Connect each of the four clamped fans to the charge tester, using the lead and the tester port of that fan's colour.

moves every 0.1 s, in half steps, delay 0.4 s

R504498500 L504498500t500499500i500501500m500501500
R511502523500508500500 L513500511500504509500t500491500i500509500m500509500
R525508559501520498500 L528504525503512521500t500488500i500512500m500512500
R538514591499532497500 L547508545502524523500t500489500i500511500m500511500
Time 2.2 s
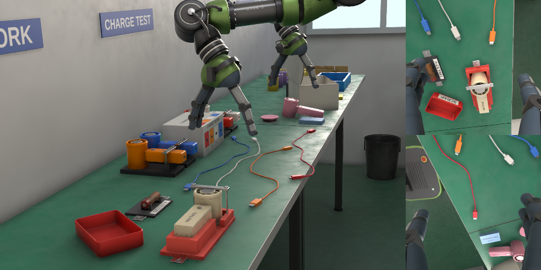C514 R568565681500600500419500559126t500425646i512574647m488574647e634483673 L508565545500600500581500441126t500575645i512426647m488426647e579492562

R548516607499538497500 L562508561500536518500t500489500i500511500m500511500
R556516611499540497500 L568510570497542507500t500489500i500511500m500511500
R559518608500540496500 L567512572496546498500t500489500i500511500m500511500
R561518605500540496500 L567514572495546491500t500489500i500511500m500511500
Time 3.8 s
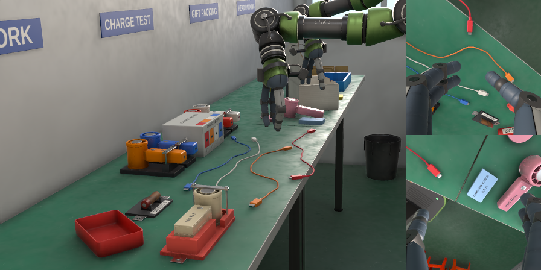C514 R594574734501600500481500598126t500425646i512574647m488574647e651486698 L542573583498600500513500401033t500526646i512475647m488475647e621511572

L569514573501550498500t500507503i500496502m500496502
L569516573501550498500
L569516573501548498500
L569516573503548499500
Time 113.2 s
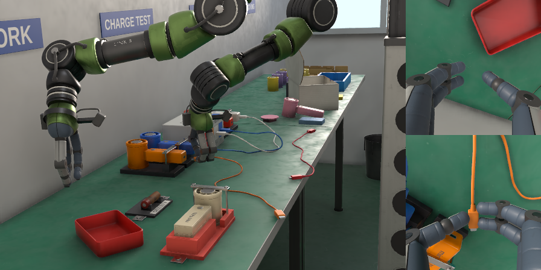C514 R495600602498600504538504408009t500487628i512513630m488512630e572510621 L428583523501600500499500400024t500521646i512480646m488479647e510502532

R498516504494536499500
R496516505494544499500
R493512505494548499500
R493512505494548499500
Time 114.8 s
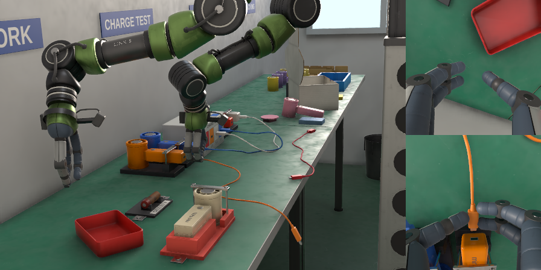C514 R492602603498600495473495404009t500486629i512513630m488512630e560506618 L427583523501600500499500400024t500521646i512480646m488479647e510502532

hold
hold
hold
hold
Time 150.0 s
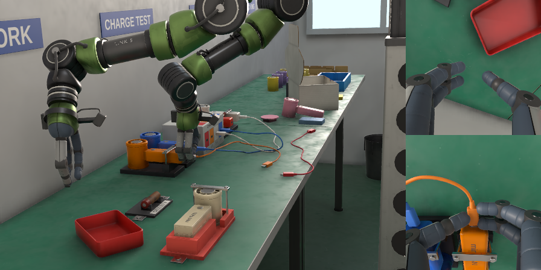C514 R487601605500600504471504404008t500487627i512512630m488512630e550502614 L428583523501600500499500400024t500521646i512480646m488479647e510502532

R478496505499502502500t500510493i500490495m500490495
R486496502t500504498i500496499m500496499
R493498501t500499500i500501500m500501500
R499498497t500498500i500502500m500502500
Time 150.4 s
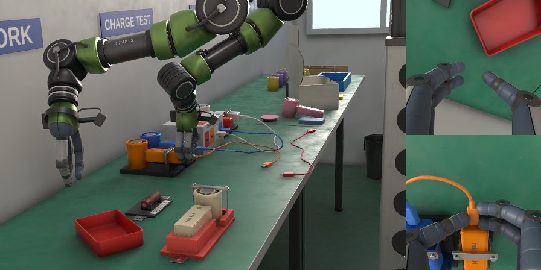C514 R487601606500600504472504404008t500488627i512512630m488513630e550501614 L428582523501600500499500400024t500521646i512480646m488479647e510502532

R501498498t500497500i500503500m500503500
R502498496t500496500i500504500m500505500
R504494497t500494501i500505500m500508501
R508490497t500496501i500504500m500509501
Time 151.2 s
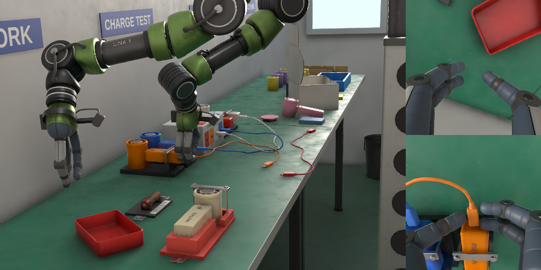C514 R487601605499600504471504404019t500481628i512518630m488516630e552503615 L427583523501600500499500400024t500521646i512480646m488479647e510502532

R577478515498468499500m500497500
R582484519498458499500
R583492522498452499500
R583496522498448499500
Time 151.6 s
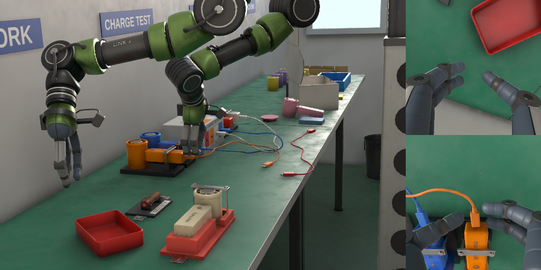C514 R493596605499600504473504404025t500479629i512519630m488523631e560506617 L427583523501600500499500400024t500521646i512480646m488479647e510502532

R582498524498448499500
R580498523498448499500
R582500524498448499500
R581500525498448499500
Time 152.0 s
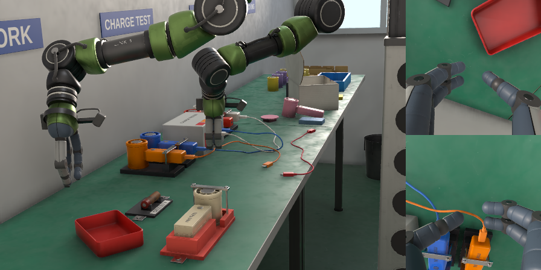C514 R506594607499600503496503400024t500479629i512519630m488520631e577511624 L428583523501600500499500400024t500521646i512480646m488479647e510502532

R581502525498448499500
R580504523498448499500
R580510523500448500500
R576518521500448500500
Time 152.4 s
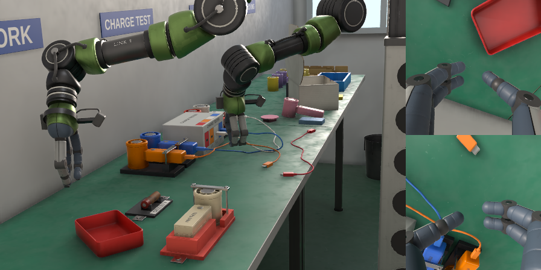C514 R519594611499600501525502403024t500479629i512519630m488520631e593512633 L428583523501600500499500400024t500521646i512480646m488479647e510502532

R570532520498448499500
R558544517499448497500
R540552513499452497500
R523550507498460499500
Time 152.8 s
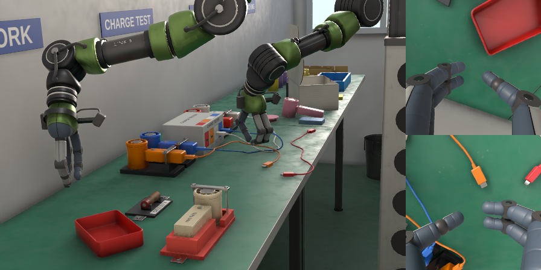C514 R531595615499600501552501415024t500479629i512519630m488520631e607509642 L428583523501600500499500400024t500521646i512480646m488479647e510502532

R511536501498474499500
R504518500500486500500
R503506499
hold
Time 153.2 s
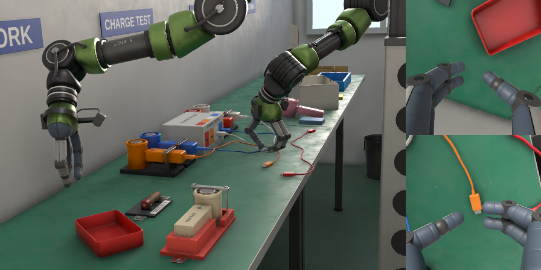C514 R540602617500600500574500433024t500479629i512519630m488520631e615506649 L428583523501600500499500400024t500521646i512480646m488479647e510502532

hold
R501516498
R502532496
R501540494499498502500
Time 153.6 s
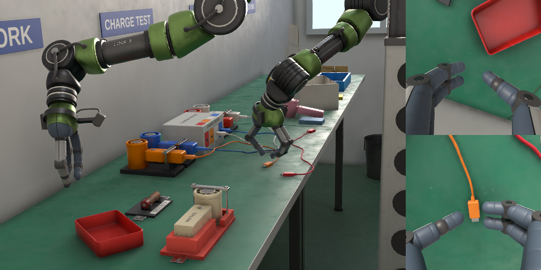C514 R541605617501600500580500440024t500479629i512519630m488520631e616506649 L427583523501600500499500400024t500521646i512480646m488479647e510502532

R502538496
hold
R503512499
hold
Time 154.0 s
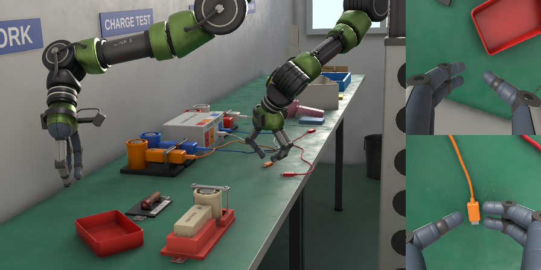C514 R541608617501600500580500440024t500479629i512519630m488520631e615506649 L428583523501600500499500400024t500521646i512480646m488479647e510502532

hold
Rt500499501
hold
Rt500504501i500495501m500495500
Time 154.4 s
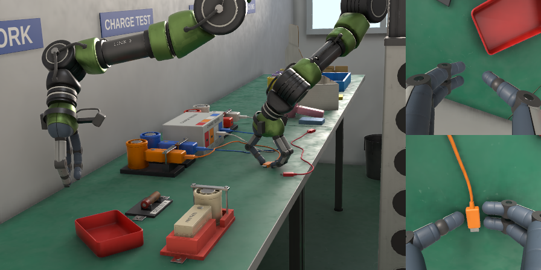C514 R541612617500600500580500441023t500479629i512519630m488520631e613507648 L427583523501600500499500400024t500521646i512480646m488479647e510502532

hold
Rt500504500i500495500m500495500
Rt500505501i500494500m500495500
Ri500494500m500495500
R504504500t500501500i500499499m500499499
Rt500504497i500497497m500497497
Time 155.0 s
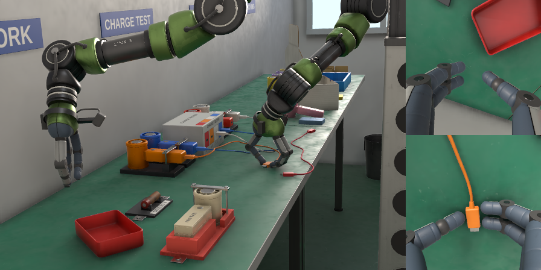C514 R540612617499600500580501441019t500481629i512516631m488517631e613507648 L428583523501600500499500400024t500521646i512480646m488479647e510502532

Rt500508495i500494496m500494496
Rt500510494i500493496m500493496
R504504500i500493496
Rm500493497
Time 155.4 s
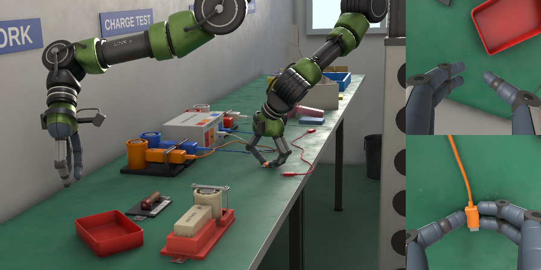C514 R540612617499600500580501441014t500483630i512513632m488514631e613507648 L428583523501600500499500400024t500521646i512480646m488479647e510502532

R504504502t500508496
Ri500493497
hold
hold
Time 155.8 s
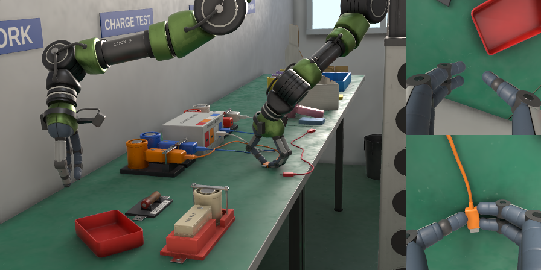C514 R541612617500600500580500441012t500484628i512513630m488514630e613507647 L427583523501600500499500400024t500521646i512480646m488479647e510502532

R504506502
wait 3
R502484501
R504466500
R504442500500506500500
R501430503500512500500
R493432514500524500500
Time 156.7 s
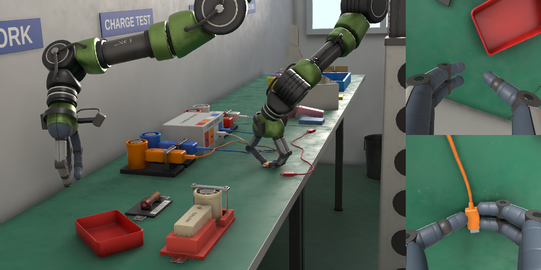C514 R540612617500600500580500441012t500485627i512513630m488514630e613507647 L428583523501600500499500400024t500521646i512480646m488479647e510502532

R485440531499536497500
R474456545499546497500
R468472558498550499500
R463484564498552499500
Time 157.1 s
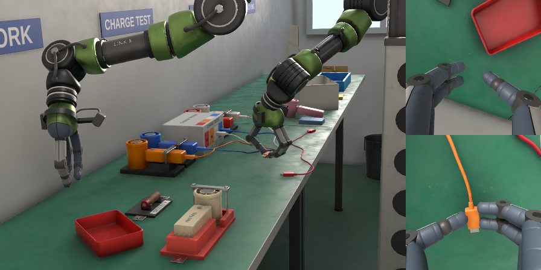C514 R541604617500600500578500437012t500485627i512513630m488514630e616506650 L427583523501600500499500400024t500521646i512480646m488479647e510502532

R461492568500552500500
R463496569500552500500
R463498569500552500500
R463500569498552499500
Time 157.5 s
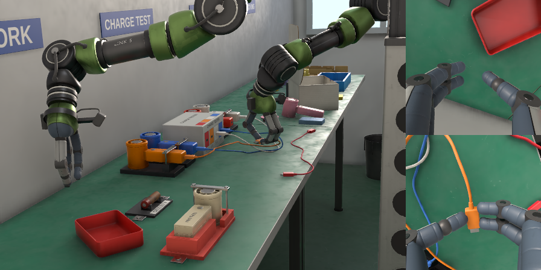C514 R536597624501600499560498420012t500485627i512513630m488514630e618506645 L428583523501600500499500400024t500521646i512480646m488479647e510502532

R460500570498550499500
R460500570500550500500
R460500570500550500500t500507497i500492495m500492496
R461502568500552500500
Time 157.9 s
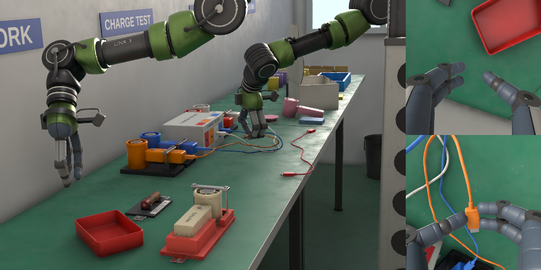C514 R530596635501600497534497406012t500485627i512513630m488514630e615508636 L427583523501600500499500400024t500521646i512480646m488479647e510502532

R462506566498552499500
R461518554498552499500
R460530543500550500500
R460532528500546500500
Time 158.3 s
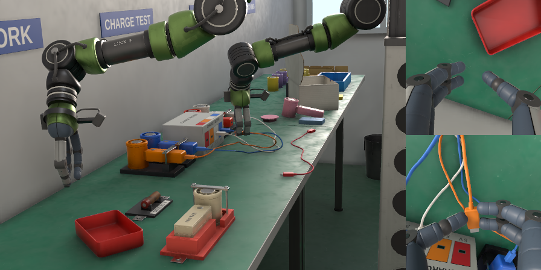C514 R523596647500600496506496400012t500484628i512513630m488513630e607510631 L427583523501600500499500400024t500521646i512480646m488479647e510502532

R465528518500540500500
R477516511500526500500
hold
hold
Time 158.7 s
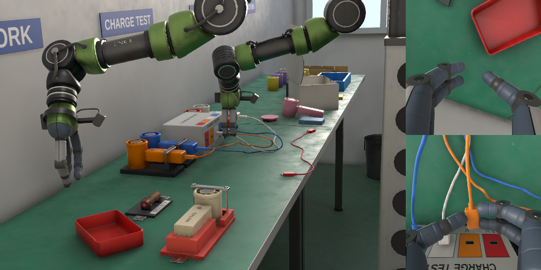C514 R516600655499600495477495403012t500484628i512513630m488513630e595512630 L427583523501600500499500400024t500521646i512480646m488479647e510502532

hold
hold
hold
R496498498502500501500
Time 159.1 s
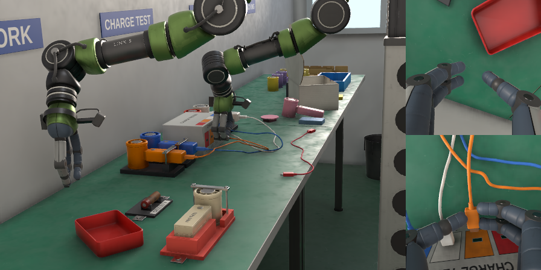C514 R512603657498600495463495407012t500484628i512513630m488513630e586512631 L427583523501600500499500400024t500521646i512480646m488479647e510502532

R492496498504500502500
R489494499505500503500
R488494501505500503500
R488496503
R489496504i500493497
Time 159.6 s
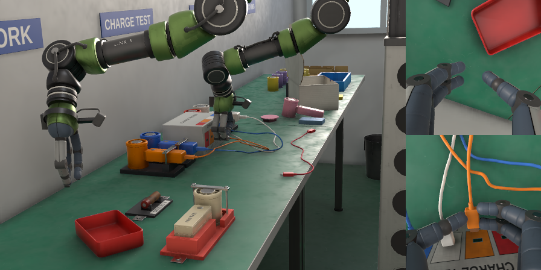C514 R512603657498600495463495407012t500484628i512513630m488513630e585512631 L428583523501600500499500400024t500521646i512480646m488479647e510502532

R488498506
R491498505
R489500504
R488498506
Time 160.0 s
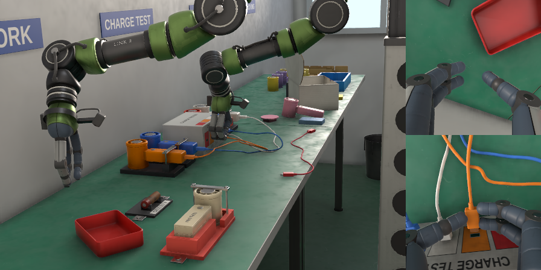C514 R510602657497600498463497407012t500484628i512513630m488513630e584512631 L427583523501600500499500400024t500521646i512480646m488479647e510502532

hold
hold
R492498503
hold
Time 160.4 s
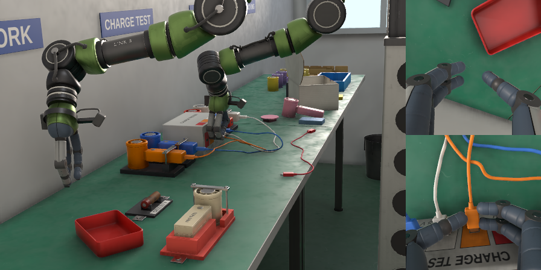C514 R508602658497600498463497407012t500484628i512513630m488513630e582512632 L428583523501600500499500400024t500521646i512480646m488479647e510502532

hold
R489496504t500512493i500489494m500489494
R484496506t500514492i500488493m500488493
R479496508
R476496508
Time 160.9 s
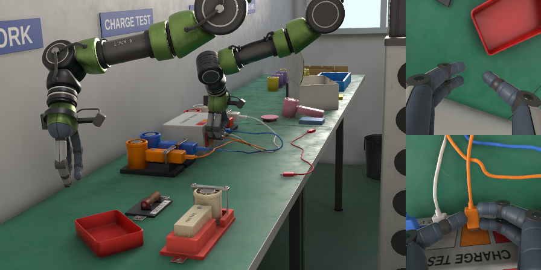C514 R508602658497600498463497407012t500484628i512513630m488513630e581511632 L428583523501600500499500400024t500521646i512480646m488479647e510502532

R473496509
R471496510t500514491i500488494m500488494
R468494511
R465494512
